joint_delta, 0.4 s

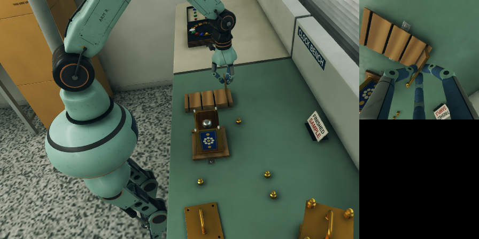R joints -2 39 100 0 37 22, 513 13 109, -1 0 -100, 94 -35 -1, 10, tips 0 -12 147, 12 7 147, -11 6 147. Torso joints 322. Base. Camera 121 -826 755, 15 73 -66, 93 -34 -17

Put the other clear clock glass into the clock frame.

R500500500500500500494t500501499i494496500m501499500 B500500500
